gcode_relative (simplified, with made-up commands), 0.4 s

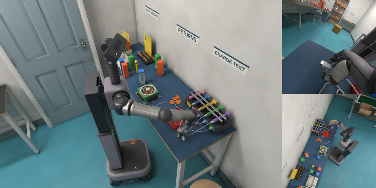R 462 -261 31, 5 -35 -93, -99 -15 0, 5, tips 15 26 90, 15 50 92, 6 37 55, -8 34 49. Base. Camera 165 -1030 1260, 3 73 -69, 99 -12 -9

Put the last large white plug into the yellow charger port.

G91 G1 X0.9 Y42.9 Z25.2 A0.1 B-0.1 C15.9 S0.0
M100 (index) -0.2 -1.0 0.0
M100 (middle) 0.0 0.6 -0.9
M100 (ring) 0.0 1.0 -0.9
